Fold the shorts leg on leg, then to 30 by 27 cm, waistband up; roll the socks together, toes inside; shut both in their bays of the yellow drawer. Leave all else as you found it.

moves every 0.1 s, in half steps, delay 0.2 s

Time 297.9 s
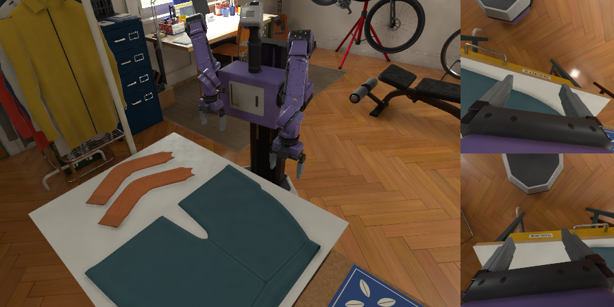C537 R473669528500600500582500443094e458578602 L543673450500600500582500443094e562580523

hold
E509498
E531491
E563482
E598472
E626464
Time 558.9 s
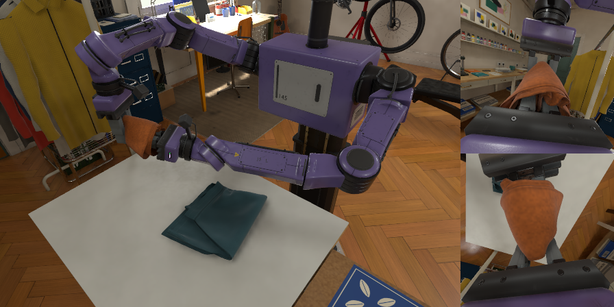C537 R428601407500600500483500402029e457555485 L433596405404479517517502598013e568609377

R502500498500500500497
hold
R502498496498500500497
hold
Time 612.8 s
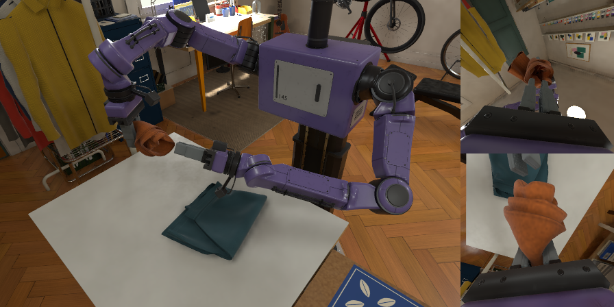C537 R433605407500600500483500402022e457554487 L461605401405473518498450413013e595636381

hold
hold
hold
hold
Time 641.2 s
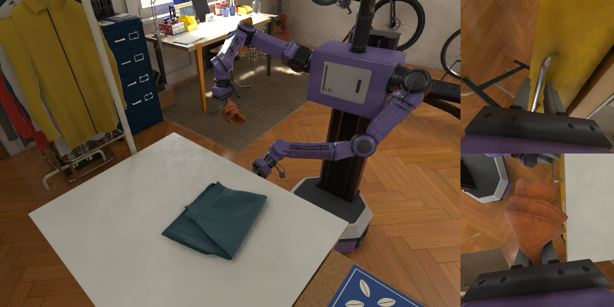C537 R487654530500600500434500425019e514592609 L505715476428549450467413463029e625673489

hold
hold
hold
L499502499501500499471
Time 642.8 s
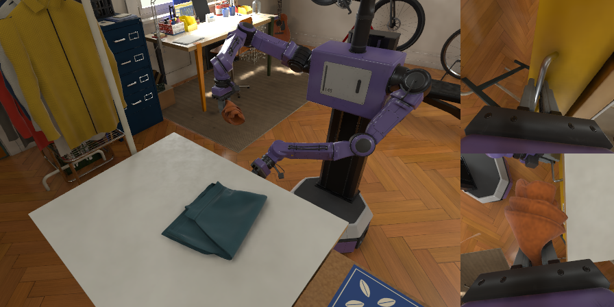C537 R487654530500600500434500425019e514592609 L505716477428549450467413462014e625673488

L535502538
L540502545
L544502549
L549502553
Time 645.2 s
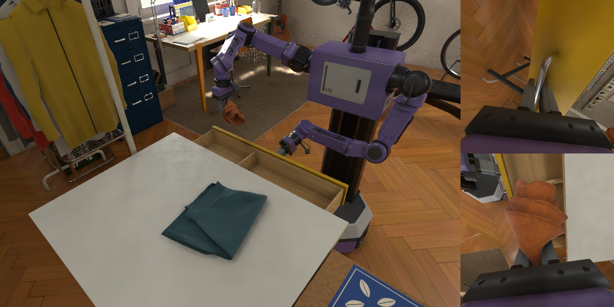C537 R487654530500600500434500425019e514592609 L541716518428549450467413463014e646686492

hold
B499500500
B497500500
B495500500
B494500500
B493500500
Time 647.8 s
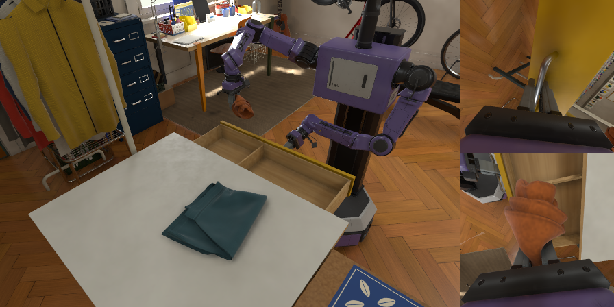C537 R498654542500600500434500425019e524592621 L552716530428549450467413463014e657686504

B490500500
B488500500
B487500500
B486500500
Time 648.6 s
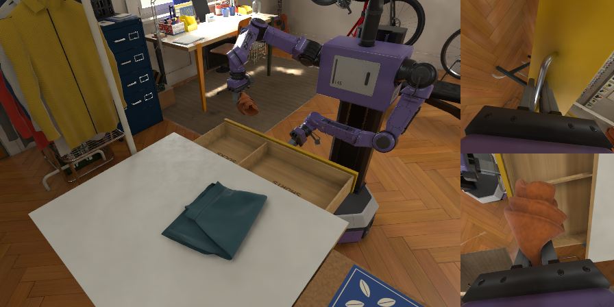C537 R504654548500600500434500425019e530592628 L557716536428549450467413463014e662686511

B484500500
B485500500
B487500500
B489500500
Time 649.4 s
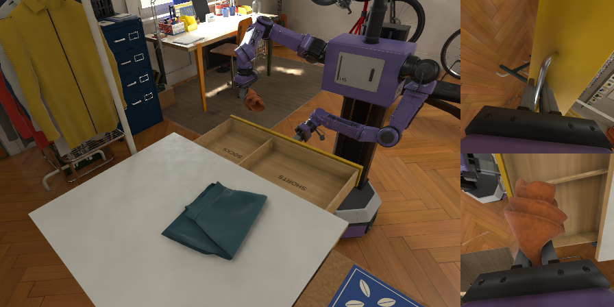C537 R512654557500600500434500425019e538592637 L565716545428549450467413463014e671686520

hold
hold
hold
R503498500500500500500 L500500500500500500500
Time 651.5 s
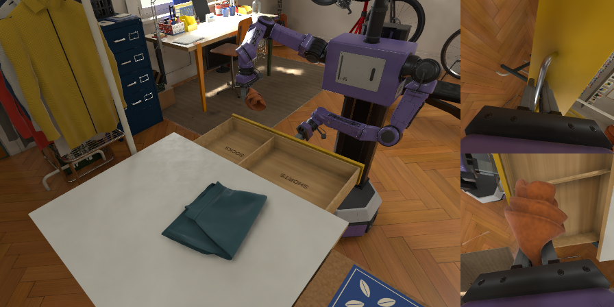C537 R512654558500600500434500425019e539592638 L567715547428549450467413463014e671686521

L501500501500500500522
hold
hold
hold
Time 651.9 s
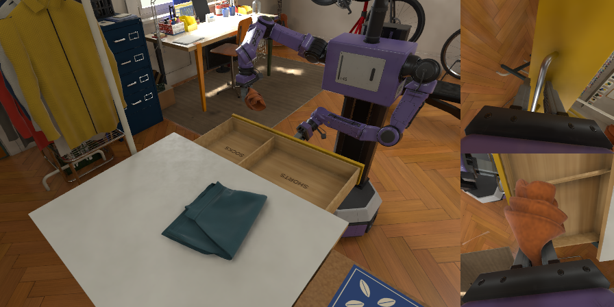C537 R513654558500600500434500425019e539592638 L568716548428549451467413463036e671686521

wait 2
L513492509
L525484517501500499500
R499502499497500500500 L533472520506500497500
R494508497492500500500 L534460513511500491500
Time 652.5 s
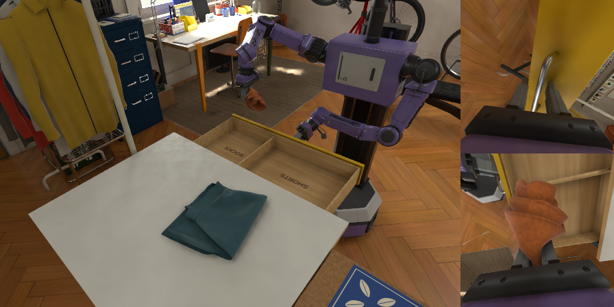C537 R512654558500600500434500425019e539592638 L568715548428549450467413463036e672686521

R480526492486500501500 L530444503519502485500
R466546487483500501500 L522430493526502481514e507500490
R457560482480502501500 L518420484529504478500e500498489
R455566480479502502500 L515416475528502479500
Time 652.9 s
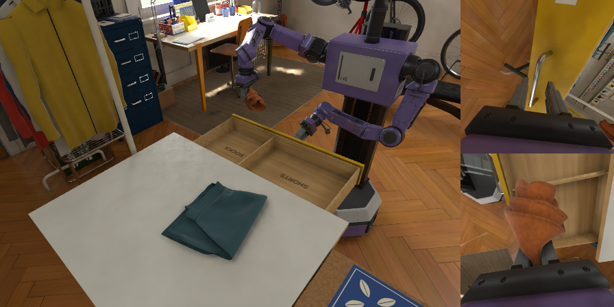C537 R511656557500600495434497425019e538595639 L574708550430555454463418458037e674687519

R457564479477502504500 L511412461521502484500
R460564479479500505500 L507412449514502488500
R462562476479498505500 L502416433510502493500
R465562476480498504500 L497424424508500494510
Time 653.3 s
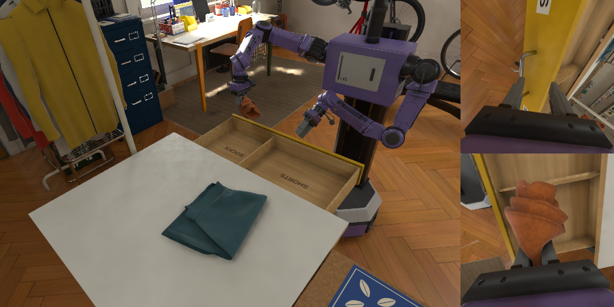C537 R504666554500599485434488426019e537600639 L576696546436568464454429447050e673685516

R467562477482498505500 L490440417503498497500
R468560479482500505500 L484456417497496500500
R470558480483500506500 L477470413489496503500
R470556483485500505500 L472478409483494506500e505490477
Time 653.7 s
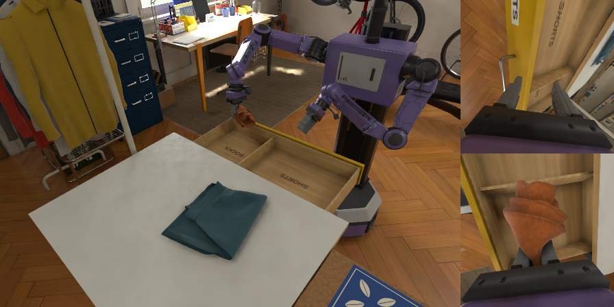C537 R499675551498597476435481426019e535602638 L576685536438571467451432445060e671683511

R472554483485498505500e491526489 L467484404481492509500
R474552484486498503500 L464486401481492509500
R477550484486498503500 L459490402481492509500
R478546485486500503500 L458490407481494509500
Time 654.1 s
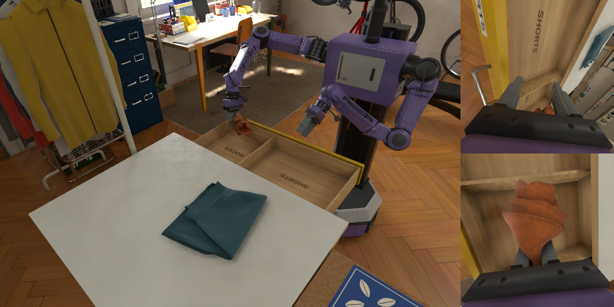C537 R494685548496595468436473428019e534607635 L571681520437566459455426449060e671681506

R481538488489500503500 L461494418485494508500
R487528491492500503500 L469496433488496508500
R491516495 L480496457
R497508497496500502500
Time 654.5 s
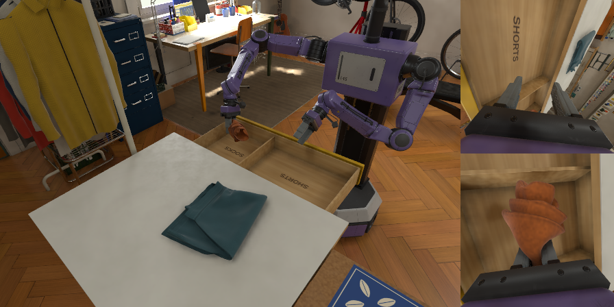C537 R491692546495592462437468429019e533609633 L564680506436559451460420455060e671679503

hold
hold
hold
hold
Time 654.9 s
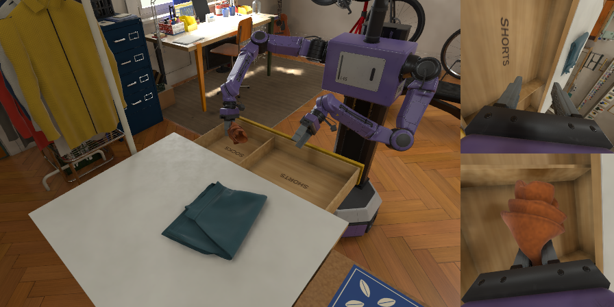C537 R490694545495592460438466430019e533610633 L562679502436557449462418457060e671679502

R500498500
R500500500
R499506501
R497516500
R497528500499500501500
R496538502497500503500
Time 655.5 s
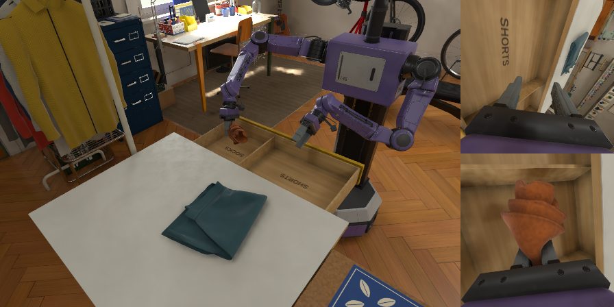C537 R490695545495592460437466430019e533610633 L562679502436557449462418457060e671679502

R497544503
R497548503497500503500
R499546501497500503500
R499546501
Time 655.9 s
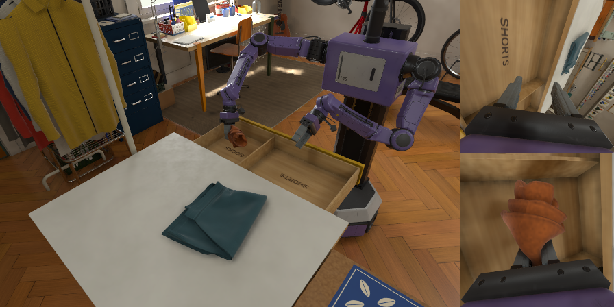C537 R490701546494591459438465430019e532612631 L562679502436557449462418457060e671679502

R500544503
R505542507e499522499
R513540515500500500500e500518506
R521536522503500497500
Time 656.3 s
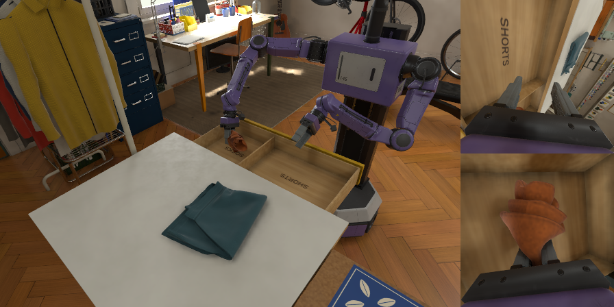C537 R489707546493591459438464430019e532614630 L562679502436557449462418457060e671679502

R527530527505500494500
R530526533510500490500
R531520534514502488500
R533516536516502485500
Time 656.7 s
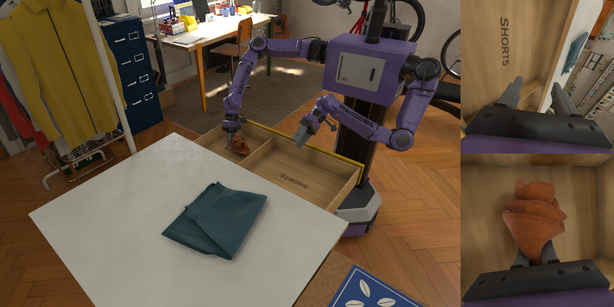C537 R492713549495592460438466429019e532616630 L562679502436557449462418457060e670679502

R531512534516500485500
R531512534518500484500
R528510531518500484500
R527510530518500484500
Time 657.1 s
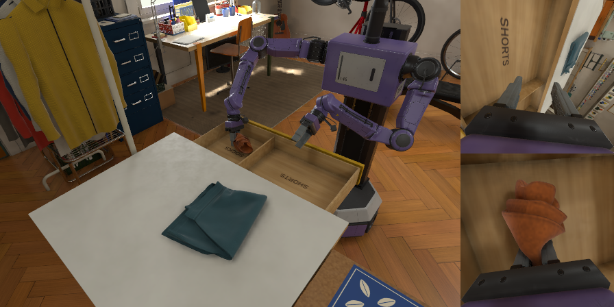C537 R498716555503595469435478427019e532615631 L562679502436557449462418457060e670679502

R524508527518500484500
R524508525518500484500
R521506522516500485500e497504486
R519504520515500487500e498502490
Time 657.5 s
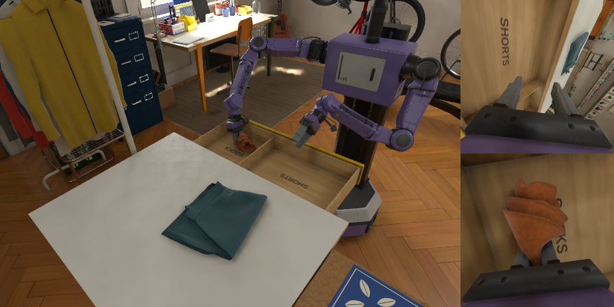C537 R502717560511597478434491425019e532615630 L562679502436557449462418457060e671679502

R515504516514500488500e498506490
R513502512511500491500e498502490
R507502507
L500500500
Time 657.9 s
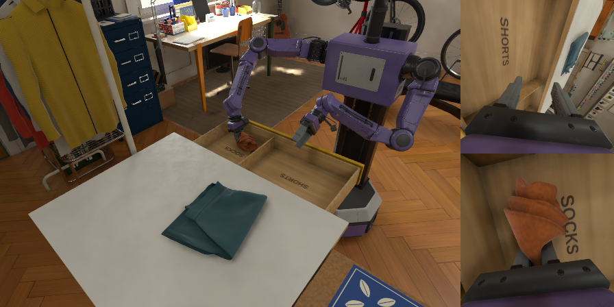C537 R504718562517597485434500425019e531615628 L562679502436557449462418457060e671679502

hold
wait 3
R503500503503500497500
R506500508505500494500
R509500514511500491500
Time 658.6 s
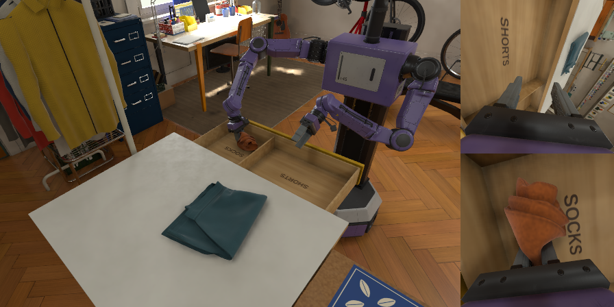C537 R505718563518597487434503425019e531615627 L562679502436557449462418457060e671679502

R512500517514500488500
R515500519515500487500
R516500521516502485500
R515500522518502484500
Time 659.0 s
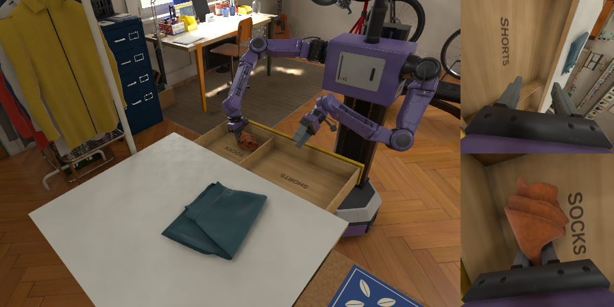C537 R506718565523597492434509425019e531615625 L562679502436557449462418457060e671679502

R516498521518500484500
R515498519518500484500
R513498518518500484500
R512498517518500484500
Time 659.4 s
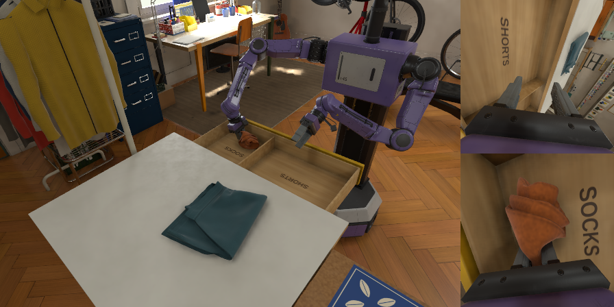C537 R508718568530595499435520427019e531615623 L562679502436557449462418457060e671679502

R513500515516500485500
R510500512514500488500
R509500511511500491500
R506502508508500494500
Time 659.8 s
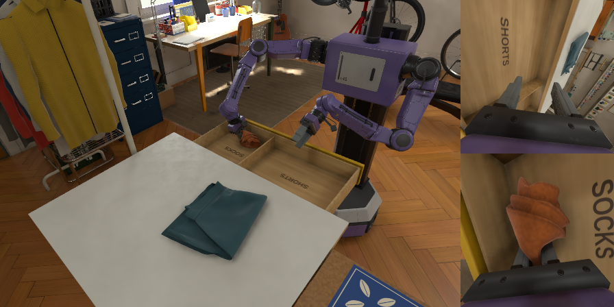C537 R510718571538592508437532429019e530616619 L562679502436557449462418457060e671679502

hold
R502502504503500497500
hold
hold
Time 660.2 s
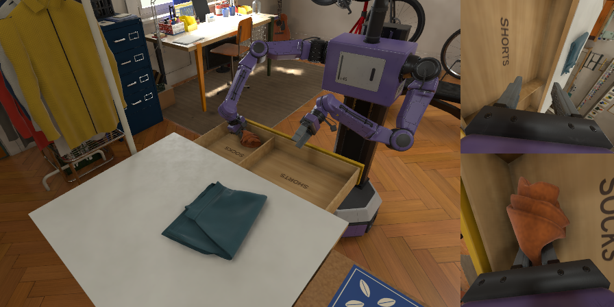C537 R511718571541591512438537431019e530616617 L562679502436557449462418457060e671679502

R503502503
R503502503501500499514
R501502501501500499508
R499502501500500500508
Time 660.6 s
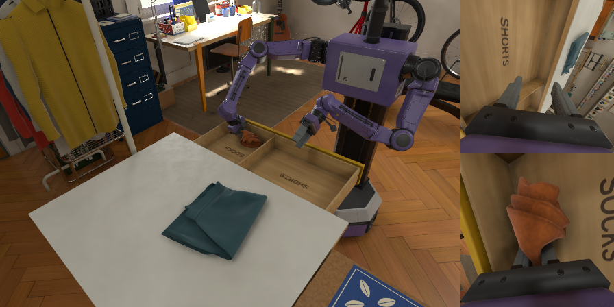C537 R511718572541590512438538431019e530617616 L562679502436557449462418457060e671679502

R496502499
R494502497500500500509
R496502499
R494500497500500500514
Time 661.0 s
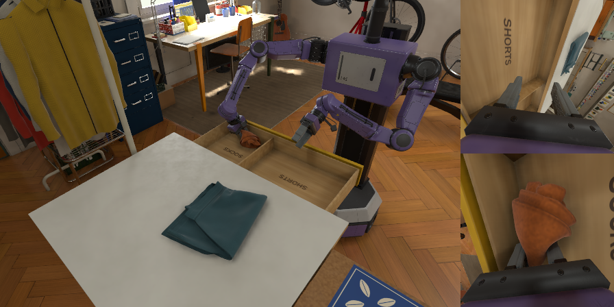C537 R511717572542590512438538431033e530616616 L562679502436557449462418457060e671679502

hold
R494498497
R496500499504500498500
hold
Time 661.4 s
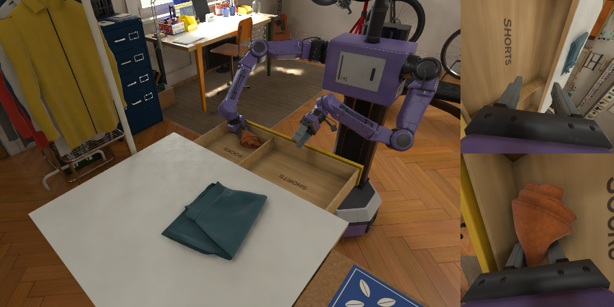C537 R511717571541591511438536430037e530616617 L562679502436557449462418457060e671679502

hold
R499500501
hold
hold
hold
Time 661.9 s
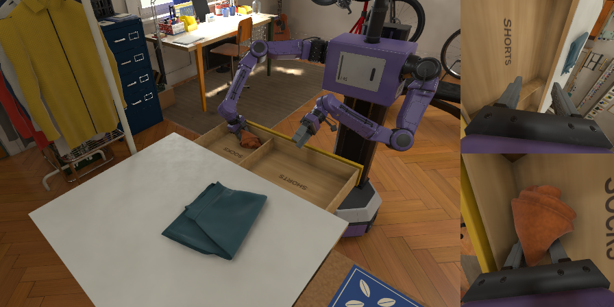C537 R511717571541591512438537431041e530616616 L562679502436557449462418457060e671679502

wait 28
R492494503503500497509
R486488506504498498500
R474484517504498501500
R466482528504498504500e501498514
R462480530500498508500
